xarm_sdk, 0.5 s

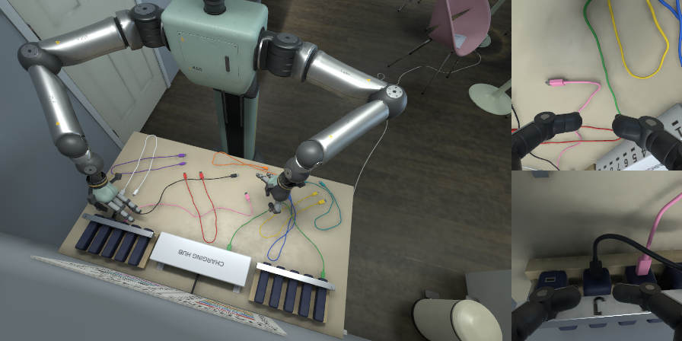R 639 -266 66, 41 7 -91, -7 100 5, 26, tips 0 -23 129, 23 103 129, 0 21 130, -23 103 129. L 448 306 136, 13 -25 -96, 89 45 0, 25, tips 0 23 129, 23 -103 129, 0 -20 131, -23 -103 129. Base. Camera 768 305 966, -46 -8 -89, -26 96 5
right.set_servo_cartesian([638.9, -266.1, 66.1, 177.2, 24.3, -177.2])
right.set_gripper_position(177)
right.move_thumb(0.0, -22.8, 128.5)
right.move_index(23.0, 102.9, 128.9)
right.move_middle(0.0, 21.1, 130.2)
right.move_ring(-23.0, 102.5, 129.2)
left.set_servo_cartesian([447.7, 306.5, 136.0, -179.7, 16.5, 117.1])
left.set_gripper_position(169)
left.move_thumb(0.0, 22.6, 128.9)
left.move_index(23.0, -102.6, 129.2)
left.move_middle(0.0, -20.2, 130.9)
left.move_ring(-23.0, -102.6, 128.9)
base.move(0.0, 0.0, 0.0)

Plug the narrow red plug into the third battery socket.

right.set_servo_cartesian([592.5, -311.1, 117.5, 178.3, 21.2, -166.7])
right.set_gripper_position(171)
right.move_thumb(0.0, -22.7, 128.9)
right.move_index(23.0, 103.1, 128.6)
right.move_middle(0.0, 20.2, 130.2)
right.move_ring(-23.0, 102.6, 128.8)
left.set_servo_cartesian([432.1, 172.7, 107.7, -178.4, 20.4, 79.2])
left.set_gripper_position(171)
left.move_thumb(0.0, 22.5, 128.9)
left.move_index(23.0, -102.8, 129.1)
left.move_middle(0.0, -20.3, 130.8)
left.move_ring(-23.0, -103.0, 128.5)
base.move(-0.1, 0.0, 0.0)
